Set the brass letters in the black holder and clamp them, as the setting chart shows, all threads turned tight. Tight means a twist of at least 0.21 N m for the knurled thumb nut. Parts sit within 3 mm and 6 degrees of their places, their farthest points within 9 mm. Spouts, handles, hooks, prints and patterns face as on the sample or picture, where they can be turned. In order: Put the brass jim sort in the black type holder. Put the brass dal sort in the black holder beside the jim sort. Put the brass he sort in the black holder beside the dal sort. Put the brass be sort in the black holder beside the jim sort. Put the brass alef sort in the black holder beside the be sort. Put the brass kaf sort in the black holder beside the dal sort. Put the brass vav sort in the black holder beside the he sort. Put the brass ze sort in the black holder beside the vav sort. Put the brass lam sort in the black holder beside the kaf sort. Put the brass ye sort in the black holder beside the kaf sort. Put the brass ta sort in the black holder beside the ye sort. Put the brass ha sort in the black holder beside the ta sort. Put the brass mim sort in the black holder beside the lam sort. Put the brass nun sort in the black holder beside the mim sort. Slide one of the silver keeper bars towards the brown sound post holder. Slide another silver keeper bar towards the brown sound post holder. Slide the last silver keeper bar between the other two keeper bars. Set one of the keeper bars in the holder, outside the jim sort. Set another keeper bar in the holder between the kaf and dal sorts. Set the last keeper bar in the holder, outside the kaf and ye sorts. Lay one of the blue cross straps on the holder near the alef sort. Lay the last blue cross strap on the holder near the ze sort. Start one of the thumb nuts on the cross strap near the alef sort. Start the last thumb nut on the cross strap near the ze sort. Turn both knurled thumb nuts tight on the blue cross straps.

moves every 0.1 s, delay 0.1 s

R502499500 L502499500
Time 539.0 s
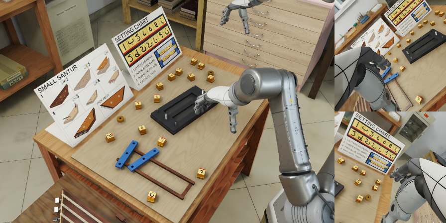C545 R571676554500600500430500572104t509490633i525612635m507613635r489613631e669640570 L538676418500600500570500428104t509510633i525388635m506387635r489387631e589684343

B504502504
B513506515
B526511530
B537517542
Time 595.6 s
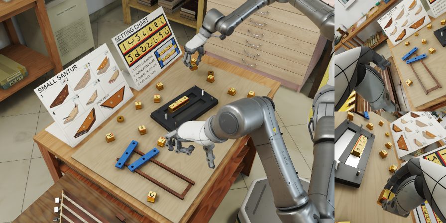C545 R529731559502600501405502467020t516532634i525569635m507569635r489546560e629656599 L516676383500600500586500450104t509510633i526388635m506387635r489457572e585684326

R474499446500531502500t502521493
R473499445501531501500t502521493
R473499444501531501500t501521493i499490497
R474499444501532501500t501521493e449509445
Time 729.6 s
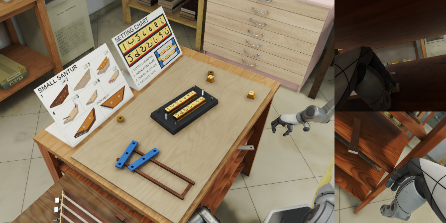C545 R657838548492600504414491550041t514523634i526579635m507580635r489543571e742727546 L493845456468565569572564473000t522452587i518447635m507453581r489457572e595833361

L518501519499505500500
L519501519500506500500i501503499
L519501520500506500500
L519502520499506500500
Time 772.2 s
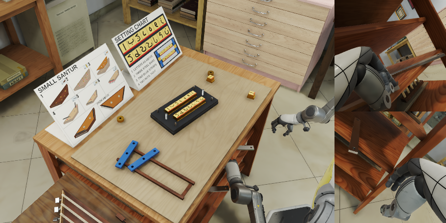C545 R657838548492600504414491550041t514523634i526579635m507580635r489543571e742727546 L584845497502572570520568430000t522452587i518446635m507453581r489457572e602835360

L517501499499503500500
L516501499500503501500i500498500
L513501500
L509501500500502500500
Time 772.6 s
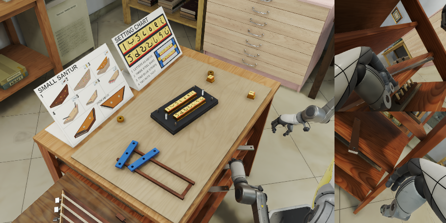C545 R657837548492600504414491550041t514523634i526579635m507580635r489543571e742727546 L590845497503572569517568429000t522452587i518446635m507453581r489457572e604836359

L506501499
hold
Li499498500
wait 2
L502501500
L504501500
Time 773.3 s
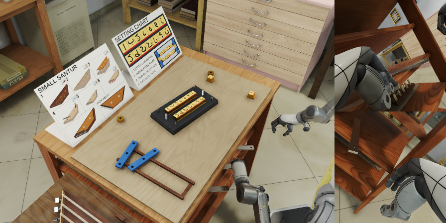C545 R657837548492600504414491550041t514523634i526579635m507580635r489543571e742727546 L591845497504572569516568428000t522452587i518446635m507453581r489457572e604836359

R500499499 L505501499
R500499498500501500500 L505501499
R500499497 L504500499
R500499496500501500500 L502499500
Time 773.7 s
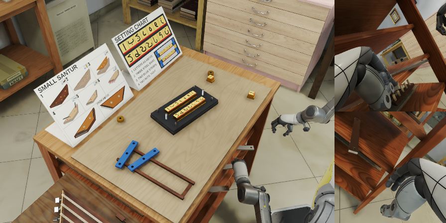C545 R657837548492600504414491551041t514523634i526579635m507580635r489543571e742727546 L593845497504572569516568428000t522452587i518445635m507453581r489457572e605836359

R499499495500502500500 L501497500
R499499495 L501495499
R499499494500502499500 L501492499i499497500
R500499494500502499500 L500490499i500498500
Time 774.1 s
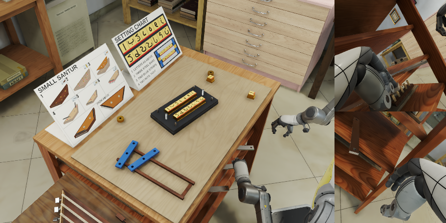C545 R657838546493600504415492553041t514523634i526579635m507580635r489543571e742728546 L593844497504572569516568428000t522452587i518448635m507453581r489457572e605836359

R500499493500502500500 L500491497499499500500i500499500
R500499493500503500500 L500492494497498500500i500500501
R499499493500503499500 L499491489494496500500i500499500
R499499493500503499500 L498490483491495500500
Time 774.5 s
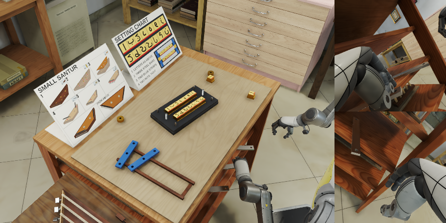C545 R657837543494600504418493557041t514523634i526579635m507580635r489543571e741729547 L593840494502575566518564426000t522452587i519449634m507453581r489457572e604836358

R499499493 L497491477489493500500i500501500
R499499494501502500500 L497494475488492500500i500502500
R499499494500502500500 L497495474487491499500i500501500
R499499494500502500500 L497496474486491498500i500499500
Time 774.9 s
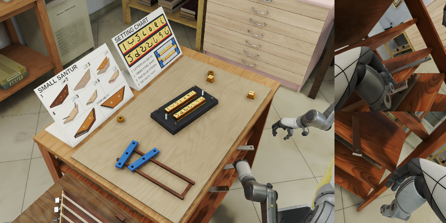C545 R656837541494600504420493559041t514523634i526579635m507580635r489543571e740731548 L592838485497584554526552419000t522452587i519450634m507453581r489457572e606836355

R499499495500502500500 L497496475486491498500
L497496475487491498500
R500499497500501500500 L498497477488492497500
L498497480489493497500i500498501
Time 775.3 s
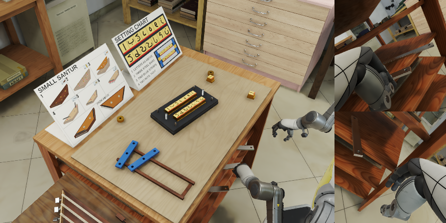C545 R656837539494600504421493561041t514523634i526579635m507580635r489543571e740732548 L590837473494593536539535415000t522453587i519451634m507453581r489457572e608836355

R500499498 L498498486492495498500
L499498492496497499500
L499499496i499499500
L500499499499499500500
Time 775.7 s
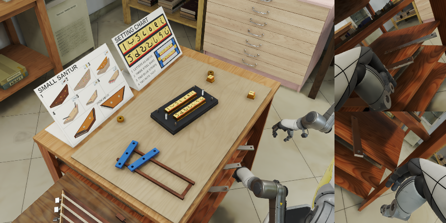C545 R656837539494600504421493561041t514523634i526579635m507580635r489543571e740732548 L589836468495596527545526415000t522452587i519449634m507453581r489457572e608837357

hold
hold
hold
Lt500499505i499489503m500500504
Lt496508531i498471506m499497521
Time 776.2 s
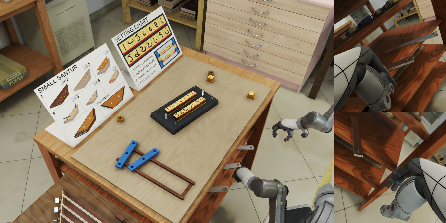C545 R656837539494600504421493561041t514523634i526579635m507580635r489543571e740732548 L589836468495596526546525415000t522453587i519451634m507453581r489457572e608837357

Lt490533546i501452504m498475544
Lt488552538i504450499m500450546
Lt491546517i506469498m501440531
Lt495528501i506486498
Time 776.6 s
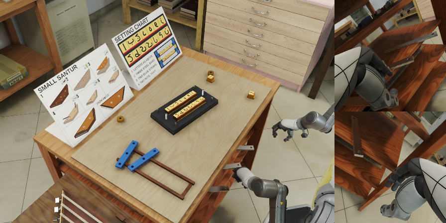C545 R656837539494600504421493561041t514523634i526579635m507580635r489543571e740732548 L589836468495596526546525415065t512491635i520402638m505418631r489457572e608837357

Lt498511498i504489497m501481501
Lt499505499i502493498m500494499
L500500499
Lm500499500
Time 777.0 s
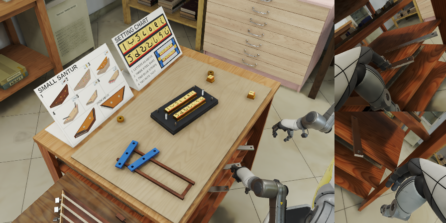C545 R656837539494600504421493561041t514523634i526579635m507580635r489543571e740732548 L589836468495596526546525415104t509510633i525389635m506388635r489457572e608837357

Le497497498
hold
Re497500502 Le500493496
R500500499e496500503 Le502491495
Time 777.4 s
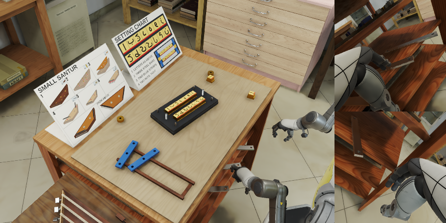C545 R656837539494600504421493561041t514523634i526579635m507580635r489543571e740732548 L589836468495596526546525415104t509510633i525388635m507387635r489457572e608835356

Re496499503 L500500499e503489495
Re496500503 Le504490495
Re496499503 Le504488495
Re496499503 Le504486494
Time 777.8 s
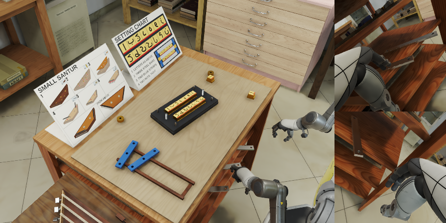C545 R656838539494600504421493561041t514523634i526579635m507580635r489543571e738731550 L589836468494596526546525415104t509510633i525388635m507387635r489457572e609830354

Re496499503 Le504485494
Re495499503 Le505484494
Re495498502 Le505482494
Re495498502 Le505481494
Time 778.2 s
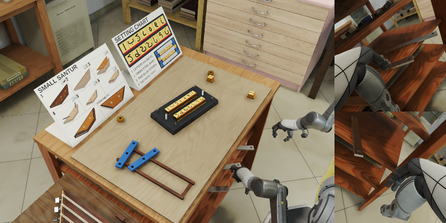C545 R656838539494600504421493561041t514523634i526579635m507580635r489543571e736730551 L589836468495596526546525415104t509510633i525388635m507387635r489457572e611823351

Re495498502 Le506480494
Re494497502 Le506480495
Re494497501 L500500499e506480496
Re495498500 Le506480496
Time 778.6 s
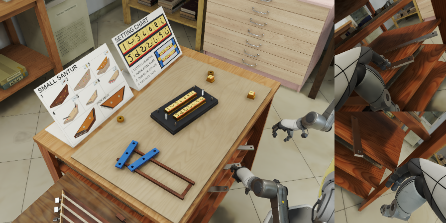C545 R656838539494600504421493561041t514523634i526579635m507580635r489543571e734728551 L589837468495596526546525415104t509510633i525388635m507387635r489457572e614814349

Re495498500 Le506480497
Re495497500 Le505480498
Re495497499 Le505480498
Re495497499 Le506480499
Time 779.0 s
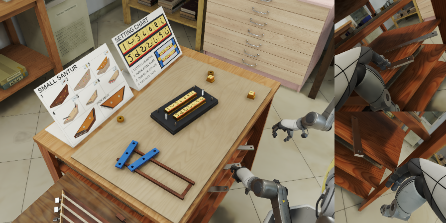C545 R656838539494600504421493561041t514523634i526579635m507580635r489543571e732727551 L589837468495597526546525415104t509510633i525388635m507387635r489457572e616806348

Re495497499 Le506480500
Re495497498 Le506480500
Re495497498 Le506480501
Re495496497 Le505480501
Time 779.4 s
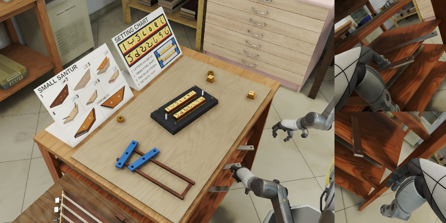C545 R656838539494600504421493561041t514523634i526579635m507580635r489543571e730725550 L589837468495596526546525415104t509510633i525388635m507387635r489457572e619797348

Re495496497 Le505480502
Re495496497 Le506480503
Re495496496 Le506480503
Re495496496 Le506480504
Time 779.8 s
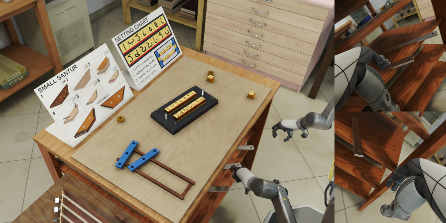C545 R656838539494600504421493561041t514523634i526579635m507580635r489543571e728723549 L589837468495596526546525415104t509510633i525388635m507387635r489457572e621788348

Re495496496 Le507480505
Re495496495 Le507480505
Re495495495 Le507480506
Re495496496 Le506483506
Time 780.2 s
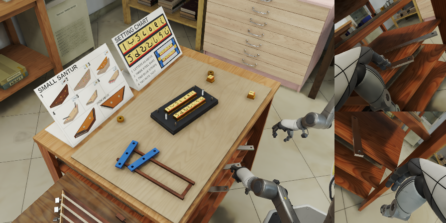C545 R656838539494600504421493561041t514523634i526579635m507580635r489543571e726721547 L589837468495596526546525415104t509510633i525388635m507387635r489457572e624779350

Re496497496 Le505486505
R500498499e497497496 L500498499e504488505
Re497497497 Le504489504
Re498497497 Le503491504
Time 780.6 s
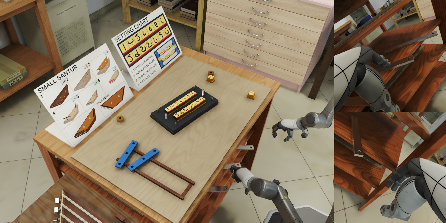C545 R656838539494600504421493561041t514523634i526579635m507580635r489543571e725720545 L589836468495596526546525415104t509510633i525388635m507387635r489457572e626774352

Le502493504
R500498499
Re499498499 Le502496502
hold
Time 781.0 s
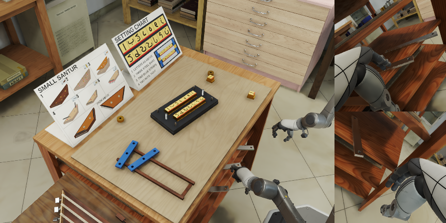C545 R656838539494600504421493561041t514523634i526579635m507580635r489543571e724719544 L589836468495596526546525415104t509510633i525388635m507387635r489457572e627772353

hold
hold
hold
hold
R498498497500501500500t500499500i500501500 L498499497t501494501i500503501m500504500
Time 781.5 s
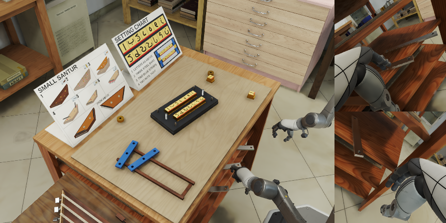C545 R656837539494600504421493561041t514523634i526579635m507580635r489543571e724719544 L589836468495596526546525415104t509510633i525388635m507387635r489457572e627771353

R495499493500502500500 L494499493t501491501i500506500m500507500
R488499486500504499500 L488499486500499500500t502489500i500509500m500510500
R482499479500506499500 L481499479499497500500t502489500i500510499m500510500
R476499473500508500500e483519494 L476500473499496499500t502490500i500509500m500511500
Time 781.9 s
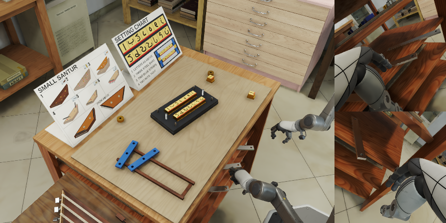C545 R651837533495600504425494566042t514522634i526580635m507580635r489543571e722723543 L584836462494597525548525416083t511498634i525398635m506398635r489457572e625771349

R473499469500509500500e479522492 L472500470500496499500t502490500i500510500m500511500
R472499467500509499500e478525489 L471500468500496500500t502490500i500510500m500511500
R471499466500509499500e477527486 L471500468499496500500t502490500i500511500m500511500
R471499466500509499500e476528483 L471500468499496500500t501496500i500505500m500505500
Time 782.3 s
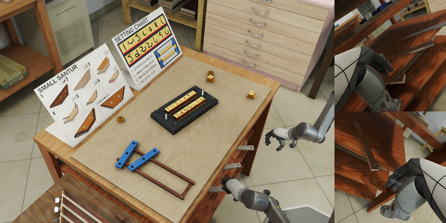C545 R639838520497600504434495575042t514522634i526580635m507580635r489543571e712733539 L572837449494597524553524418058t513485634i525411635m506412635r489457572e619768340

R471499467500509499500e475527481 L470500468499496500500t500497500i500505500m500505500
R471499467500509499500e474527479 L471500468499496499500t500502500i501500500m501500500
R471499467500509500500e473527477 L470499468499496499500t500495500i500503500m500503500r500500499
R471500467500510500500e472526475 L470499468499496500500t500500501i500501500m500501500
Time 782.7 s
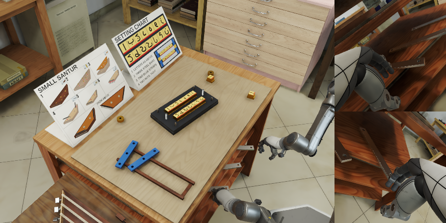C545 R626838506498600503445496584042t514522634i526580635m507580635r489543571e701745530 L559837435493597522558522421052t513483634i526415635m507415635r489457572e612764331

R471499467500510500500e471525473 L472500469499496500500t500498500
R471499467500509500500e471523471 L475500471499497500500t501490499i500506500m500506499r500500498
R470500466499509499500e470522468 L478500476500497500500t500499500i500501500m500501500r500500501
R467500466499510499500e466520464 L486500484t500501500i500501500r500500501
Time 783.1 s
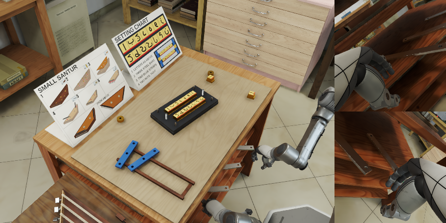C545 R612838490500600502460498592042t514522634i526580635m507580635r489543571e689755517 L546837422493597521562521425043t514478634i525418635m507419635r489457571e607760324

R463500465500511500500e462518460 L493499491
R460501467500511500500e459515458 L497499496
R458502470499511500500e458510458
R460501474499510500500e460505460
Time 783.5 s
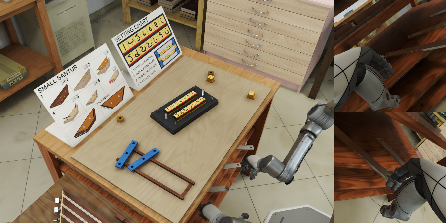C545 R594839476501600501476499597042t514522634i526580635m507580635r489543571e671762499 L545837421493597521562521425047t513481634i525418635m507418635r489457571e606759323

R463501478499509500500e462501462
R464502480500509501500e463498464
R465502481500509501500e463495464
R469501483500507500500e465491469
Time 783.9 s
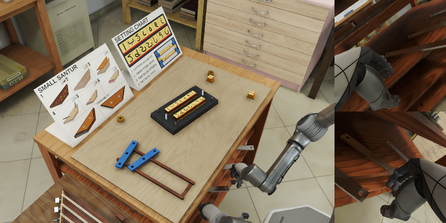C545 R580840468501600501488499599042t514522634i526580635m507580635r489543571e655761483 L545837421493597521562521425047t513481634i525418635m507418635r489457571e606760323

R475500486499506500500e467487477
R483500491499504501500e475488487
R491499495500502501500e484492494
R497499498
